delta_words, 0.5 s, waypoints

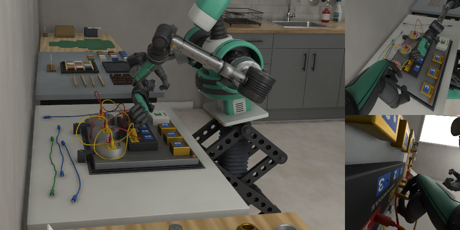R -141 593 1801, -61 54 -58, 68 -1 -73, 1, tips 18 34 107, 19 56 108, 7 45 64, -10 43 57, -22 42 52. L -32 418 1644, 38 90 23, 86 -25 -44, 12, tips 18 -28 106, 17 -66 108, 7 -43 74, -10 -41 66, -22 -39 60. Base. Camera 680, 1 29 96, 100 -4 0

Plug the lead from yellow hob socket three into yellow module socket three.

R left 2 down 4 near 2 close 1t501505498i501495498m500500499l501500499 L right 0 open 1t500500500i500500500m500500500r500500499l500500500 B500500500
